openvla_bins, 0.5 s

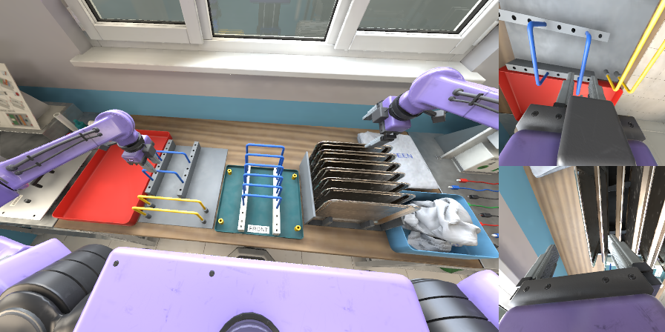R 410 -119 565, 3 24 97, -9 97 -24, 94. L -367 -2 637, 1 53 85, -9 84 -53, 30. Base. Head 5 58. Camera 1531, 0 -53 -85

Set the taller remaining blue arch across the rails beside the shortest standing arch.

128 128 128 128 128 128 255 128 137 143 128 128 128 81 128 128 128 128 128
